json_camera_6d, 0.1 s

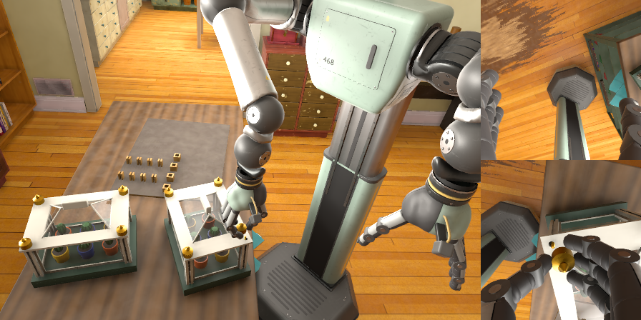R 6 163 845, -8 79 61, -96 11 -27, 21, tips 0 -18 145, 23 12 145, 0 21 147, -23 13 145. L 291 162 588, -6 78 62, -91 -30 29, 126, tips 0 76 145, 23 -74 147, 0 -74 147, -23 -74 147. Base. Camera 847, 6 -79 -61
{"right": {"position": [0.006, 0.163, 0.845], "rotation": [0.280, 0.606, -0.744, -0.956, 0.108, -0.272], "gripper": 0.021, "thumb": [0.000, -0.018, 0.145], "index": [0.023, 0.012, 0.145], "middle": [0.000, 0.021, 0.147], "ring": [-0.023, 0.013, 0.145]}, "left": {"position": [0.291, 0.162, 0.588], "rotation": [-0.412, 0.544, -0.731, -0.909, -0.297, 0.291], "gripper": 0.126, "thumb": [0.000, 0.076, 0.145], "index": [0.023, -0.074, 0.147], "middle": [0.000, -0.074, 0.147], "ring": [-0.023, -0.074, 0.147]}, "base": [0.000, 0.000, 0.000]}

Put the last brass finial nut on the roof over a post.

{"right": {"position": [0.010, 0.166, 0.849], "rotation": [0.355, 0.595, -0.721, -0.931, 0.156, -0.329], "gripper": 0.005, "thumb": [0.000, -0.013, 0.144], "index": [0.023, 0.012, 0.145], "middle": [0.000, 0.012, 0.145], "ring": [-0.023, 0.013, 0.145]}, "left": {"position": [0.291, 0.162, 0.588], "rotation": [-0.412, 0.544, -0.731, -0.909, -0.297, 0.292], "gripper": 0.126, "thumb": [0.000, 0.076, 0.145], "index": [0.023, -0.074, 0.147], "middle": [0.000, -0.074, 0.147], "ring": [-0.023, -0.074, 0.147]}, "base": [0.000, 0.000, 0.000]}
